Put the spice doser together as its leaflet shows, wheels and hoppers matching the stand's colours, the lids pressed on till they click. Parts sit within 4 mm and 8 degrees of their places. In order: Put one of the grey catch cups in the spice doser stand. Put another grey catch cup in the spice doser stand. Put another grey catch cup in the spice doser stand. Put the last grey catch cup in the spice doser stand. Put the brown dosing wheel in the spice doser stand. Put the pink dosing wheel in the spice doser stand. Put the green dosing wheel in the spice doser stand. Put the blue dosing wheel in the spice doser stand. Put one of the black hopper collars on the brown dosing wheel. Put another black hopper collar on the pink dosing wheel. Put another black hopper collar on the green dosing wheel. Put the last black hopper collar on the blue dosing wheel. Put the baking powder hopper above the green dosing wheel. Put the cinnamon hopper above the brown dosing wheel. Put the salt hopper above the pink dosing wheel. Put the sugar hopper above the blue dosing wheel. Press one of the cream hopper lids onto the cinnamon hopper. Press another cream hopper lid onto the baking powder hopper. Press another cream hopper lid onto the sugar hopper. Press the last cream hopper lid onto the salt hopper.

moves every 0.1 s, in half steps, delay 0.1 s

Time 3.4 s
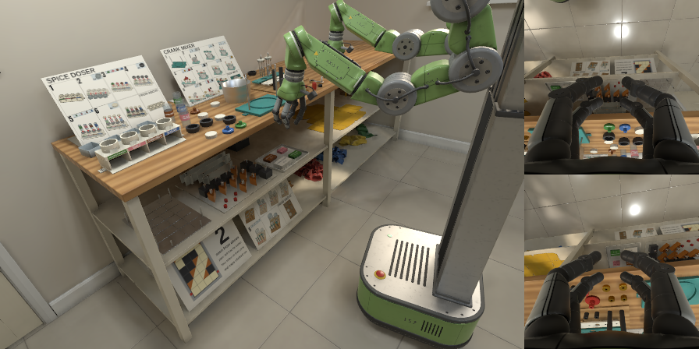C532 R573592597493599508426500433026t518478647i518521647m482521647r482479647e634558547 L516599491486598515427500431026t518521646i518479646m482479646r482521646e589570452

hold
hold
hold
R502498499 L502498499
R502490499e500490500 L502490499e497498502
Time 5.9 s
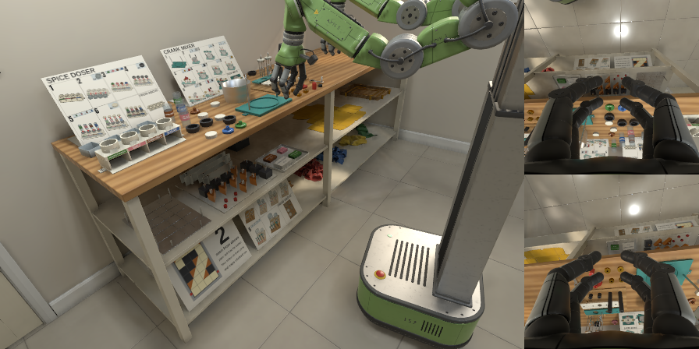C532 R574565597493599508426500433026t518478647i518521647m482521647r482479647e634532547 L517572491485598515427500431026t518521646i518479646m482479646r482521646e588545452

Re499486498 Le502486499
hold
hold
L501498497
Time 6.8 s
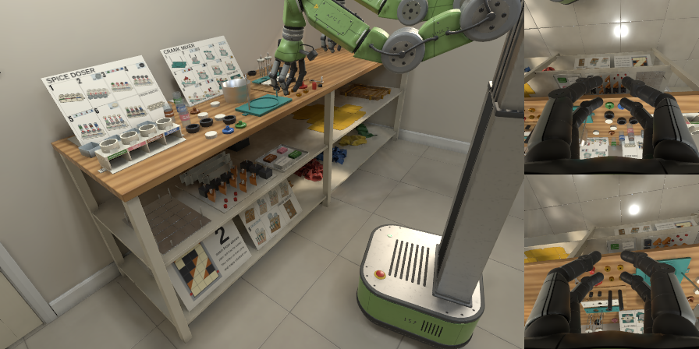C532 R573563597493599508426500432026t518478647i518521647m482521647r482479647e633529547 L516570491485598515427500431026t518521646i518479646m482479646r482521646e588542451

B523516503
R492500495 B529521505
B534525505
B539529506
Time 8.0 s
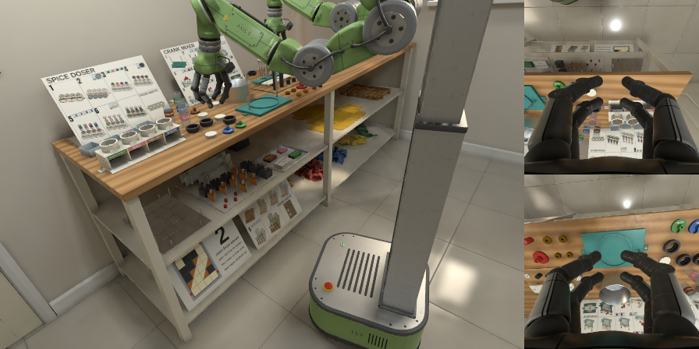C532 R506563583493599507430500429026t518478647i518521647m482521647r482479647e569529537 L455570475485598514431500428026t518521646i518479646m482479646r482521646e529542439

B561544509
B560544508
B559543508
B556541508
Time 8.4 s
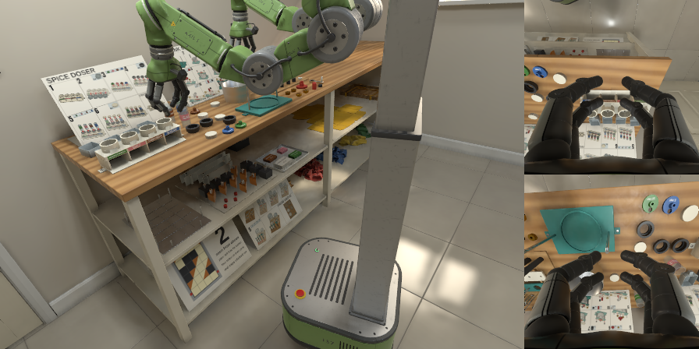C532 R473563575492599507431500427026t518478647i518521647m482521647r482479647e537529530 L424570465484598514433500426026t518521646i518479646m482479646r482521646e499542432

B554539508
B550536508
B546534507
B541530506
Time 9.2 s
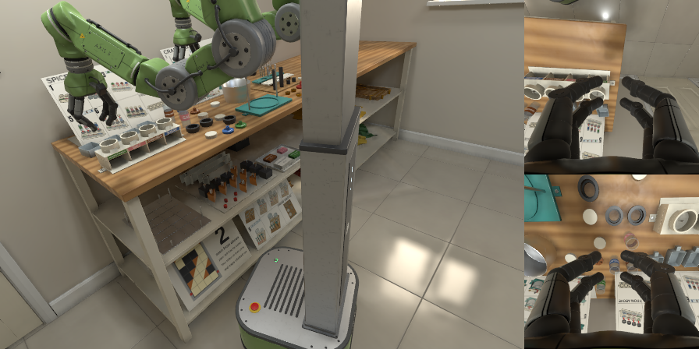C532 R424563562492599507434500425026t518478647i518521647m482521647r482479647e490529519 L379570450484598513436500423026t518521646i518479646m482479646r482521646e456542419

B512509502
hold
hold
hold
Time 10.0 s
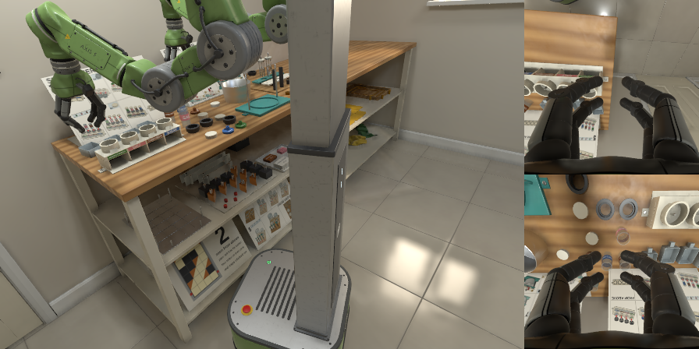C532 R417563560492599507435500424026t518478647i518521647m482521647r482479647e483529517 L373570448484598513436500423026t518521646i518479646m482479646r482521646e449542417

hold
hold
hold
hold
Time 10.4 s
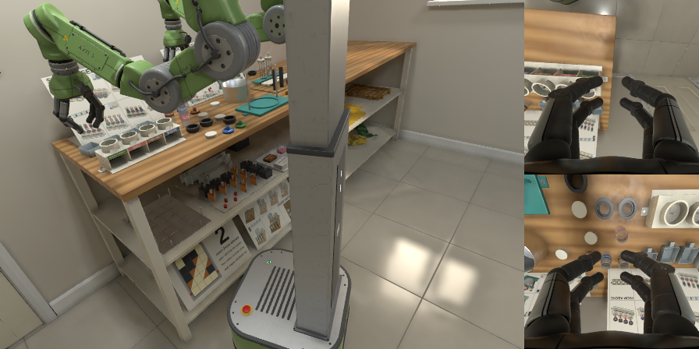C532 R417563560492599507435500424026t518478647i518521647m482521647r482479647e483529517 L372570448484598513436500423026t518521646i518479646m482479646r482521646e449542417

L497504523
L491512547
L485518576
L481522597
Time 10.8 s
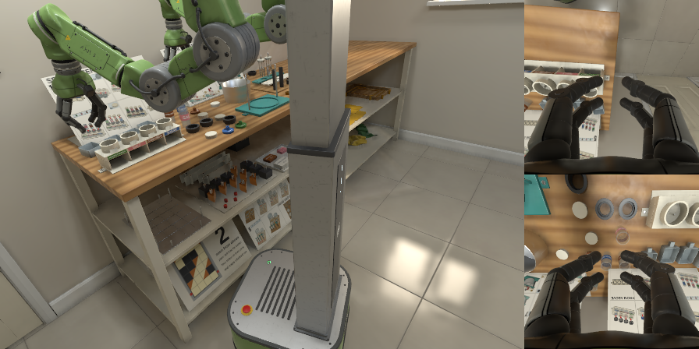C532 R417563560492599507435500424026t518478647i518521647m482521647r482479647e483529517 L372571452484598513436500423026t518521646i518479646m482479646r482521646e447542419

L479528620
L477532633
L476538635
L477544633
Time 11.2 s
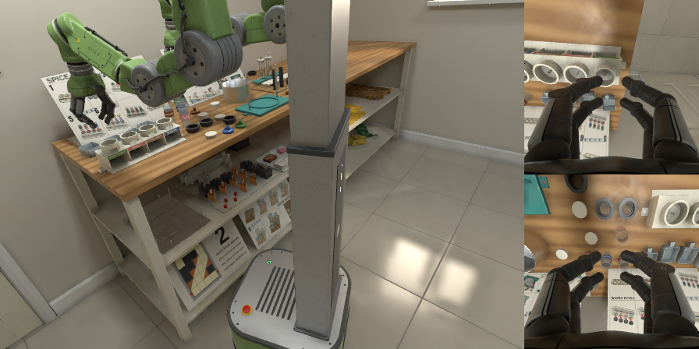C532 R417563560492599507435500424026t518478647i518521647m482521647r482479647e483529517 L367577475485598512436500423026t518521646i518479646m482479646r482521646e439541429

L477560626
L480574615
L487586583
L492586553
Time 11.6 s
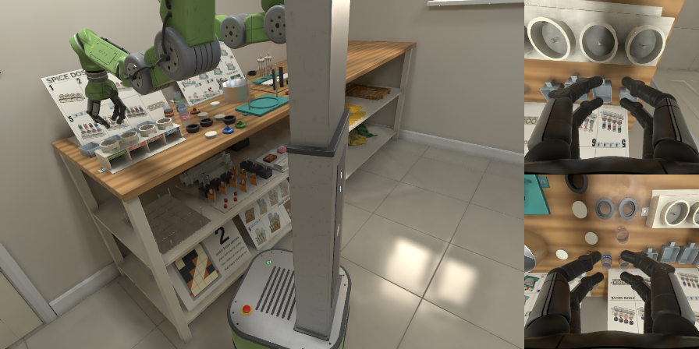C532 R417563560492599507435500424026t518478647i518521647m482521647r482479647e483529517 L362589501485598512436499423026t518521646i518479646m482479646r482521646e430538444

L498574524
L501554509
L502530499504500502500
L501510497
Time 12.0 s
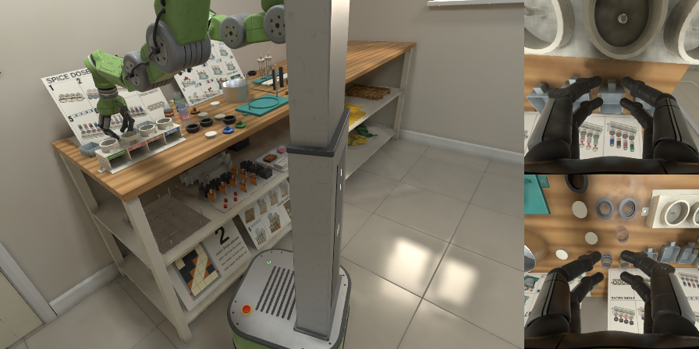C532 R417563560492599507435500424026t518478647i518521647m482521647r482479647e483529517 L361605508485598512436499423026t518521646i518479646m482479646r482521646e428539449

hold
hold
hold
hold
L497500499
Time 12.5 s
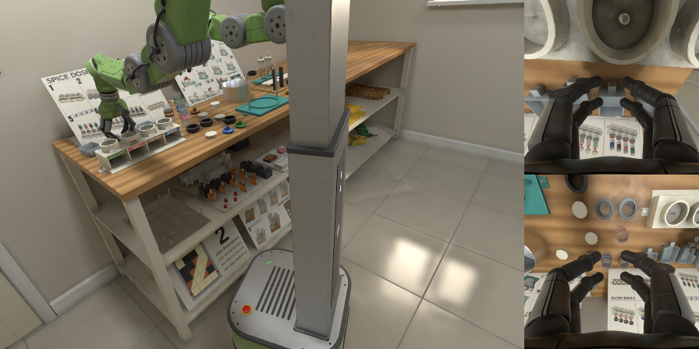C532 R417563560492599507435500424026t518478647i518521647m482521647r482479647e483529517 L361606508484598513436500423026t518521646i518479646m482479646r482521646e428539448

L495506503500498500500
L495516503
L498526501
L499534498
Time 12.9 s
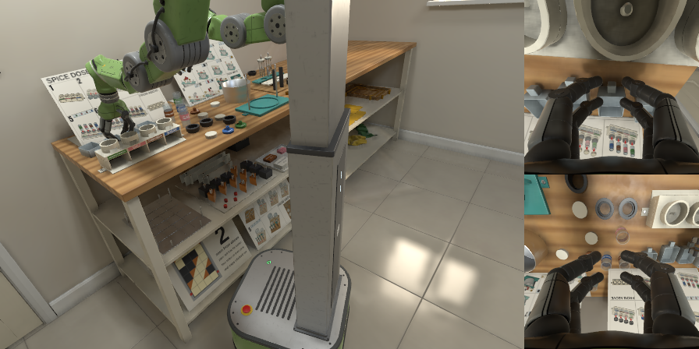C532 R417563560492599507435500424026t518478647i518521647m482521647r482479647e483529517 L360608509484598513437500423026t518521646i518479646m482479646r482521646e427539450

L501538497
L504538495
L504542491m500496503
L504538491
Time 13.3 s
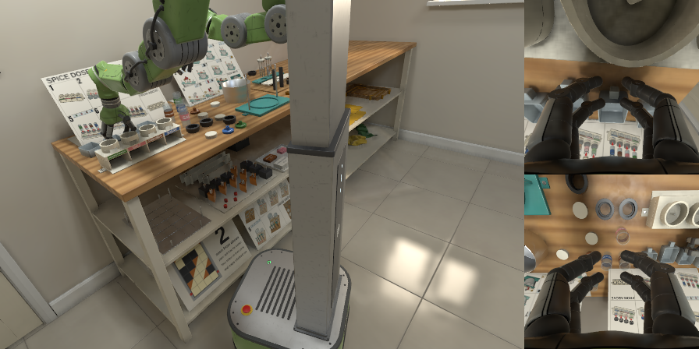C532 R418563560492599507435500424026t518478647i518521647m482521647r482479647e483529517 L359612510483597515436500423026t518521646i518479646m482482644r482521646e426539450

L496504500
Li500499501
Lm500501500
L502504496
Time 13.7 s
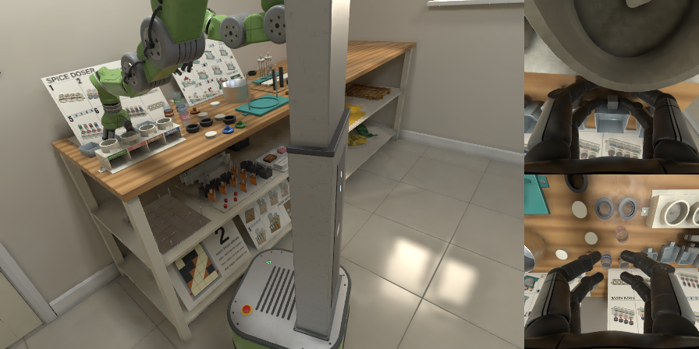C532 R417563560492599507435500424026t518478647i518521647m482521647r482479647e483529517 L359616509484598513437500423025t519521646i518480646m482478647r482521646e426539451

L496506498500502500500i500498501
L492510498500506500500t500501501
hold
L498510497i500498501
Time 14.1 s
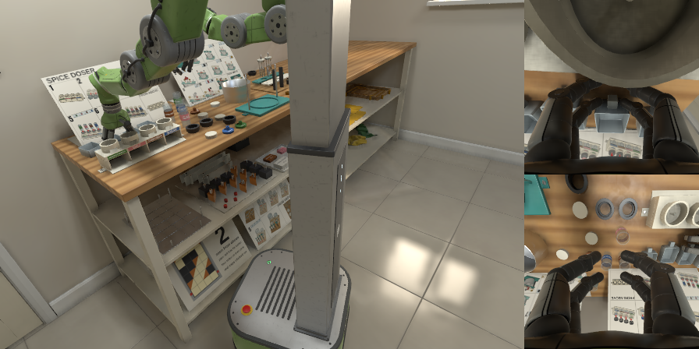C532 R417563560492599507435500424026t518478647i518521647m482521647r482479647e483529517 L358616510484598513435500424025t519520646i518479646m482479647r482521646e424537451

hold
hold
Lt499503501
Lm500513497r500488498
Lm500517494r500483494
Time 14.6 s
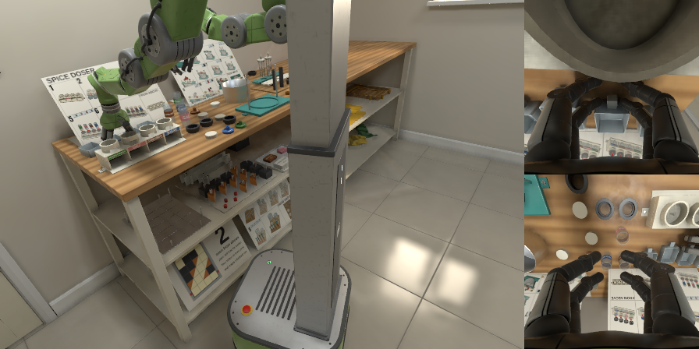C532 R417563560492599507435500424026t518478647i518521647m482521647r482479647e483529517 L358616510485598513435500424025t519519646i518479646m482479647r482521646e424537452

Lm500517494r500483494
Lm500516493r500484493
Lm500516493r500484493
hold
hold
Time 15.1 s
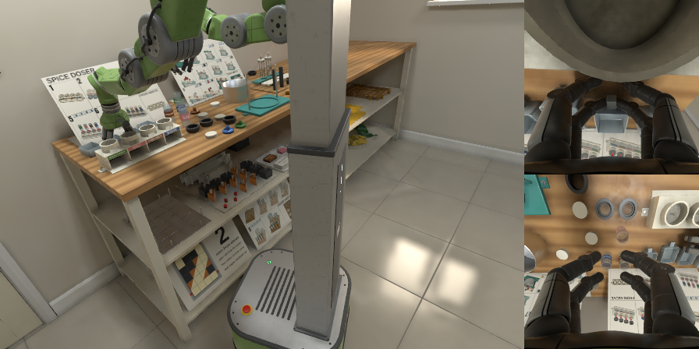C532 R417563560492599507435500424026t518478647i518521647m482521647r482479647e483529517 L358616510485598513435500424025t518520646i518479646m482487645r482514645e423537452

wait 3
R489506490 L503488498
R479514480 L508462498
R467522468 L513426499
R460526461 L524398493
R453532453 L534380482
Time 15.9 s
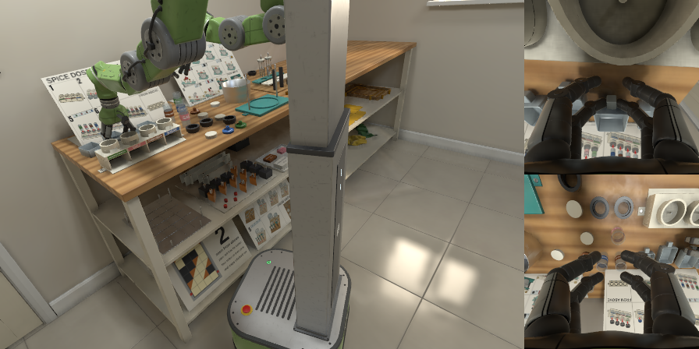C532 R413566557492599507435500424026t518478647i518521647m482521647r482479647e481531517 L359610510484598513435500424029t518522647i518477647m482487645r482514645e426538450

R448536447 L544374469e531500474
R442540446 L554388447500502500500e539510460
R440540447 L560412422500502500500
R440540447 L568450399502502499500
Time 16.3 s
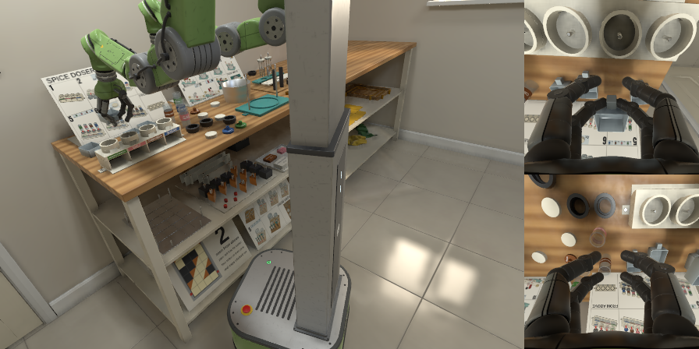C532 R402573547493600507435501424026t518478647i518521647m482521647r482479647e475535515 L367586504483597515435500424029t518522647i518477647m482487645r482514645e434540444

R440540447 L570482383503502501500
R440542447 L570516379
R443544448 L565536379500502500500
R445548451 L559544381500502500500
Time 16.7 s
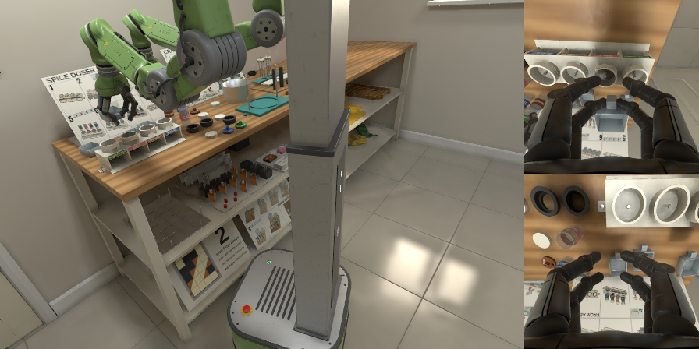C532 R390582537493600507435501424026t518478647i518521647m482521647r482479647e467538513 L380581483481597517434500425029t518522647i518477647m482487645r482514645e449547427

R447552455 L554546379
R451558457 L545560389500500500500
R456562461 L536578408
R466560471 L521590445498500501500
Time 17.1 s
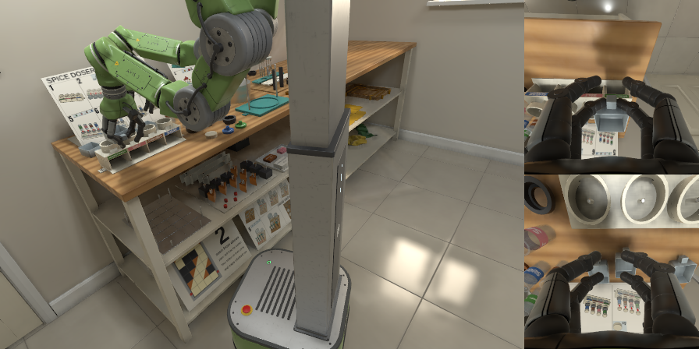C532 R379593527493600507435501424026t518478647i518521647m482521647r482479647e459539510 L391591459481596518433501426029t518522647i518477647m482487645r482514645e468553412

R477556481 L506590483
R489548490 L498574504
R497536495 L496554512
R502518499 L498526508
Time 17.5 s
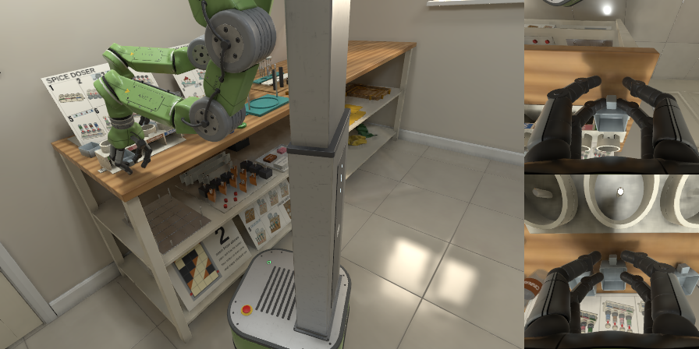C532 R373604523493600507435501424026t518478647i518521647m482521647r482479647e454541508 L393609453481597518433501426029t518522647i518477647m482487645r482514645e474558409

R503504501 L502508503
hold
hold
R500514500500502500500 L497498507496500498500
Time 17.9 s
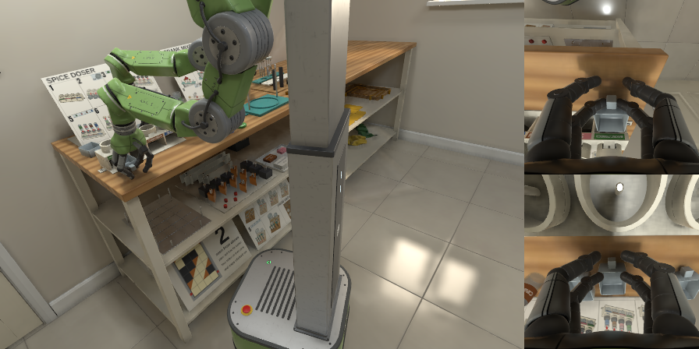C532 R373607522492599507435500424026t518478647i518521647m482521647r482479647e455542508 L393613454481597517433500426029t518522647i518477647m482487645r482514645e474558409

R497530502 L492500514494498494500
R497538502 L490502515494498494500
R498536501 L491502512
R503528501 L480500521
